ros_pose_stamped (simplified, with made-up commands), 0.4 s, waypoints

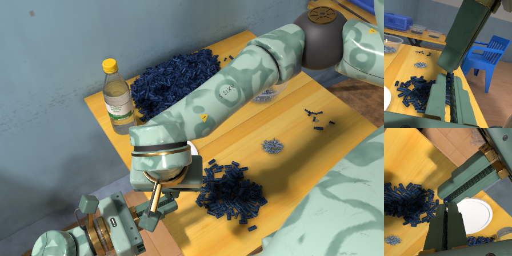R 460 136 158, 20 -11 -97, 48 88 0, 2. L 457 146 126, -1 -100 0, -100 1 0, 8. Camera 144 253 728, 58 -30 -76, -47 -88 -2
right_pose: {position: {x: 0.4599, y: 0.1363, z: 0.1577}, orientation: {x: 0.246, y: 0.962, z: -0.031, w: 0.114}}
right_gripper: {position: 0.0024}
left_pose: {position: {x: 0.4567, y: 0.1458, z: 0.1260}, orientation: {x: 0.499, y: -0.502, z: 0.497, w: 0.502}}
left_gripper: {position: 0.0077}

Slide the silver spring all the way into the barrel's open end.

right_pose: {position: {x: 0.4601, y: 0.1363, z: 0.1559}, orientation: {x: 0.246, y: 0.962, z: -0.031, w: 0.114}}
right_gripper: {position: 0.0043}
left_pose: {position: {x: 0.4567, y: 0.1457, z: 0.1260}, orientation: {x: 0.499, y: -0.502, z: 0.497, w: 0.502}}
left_gripper: {position: 0.0000}
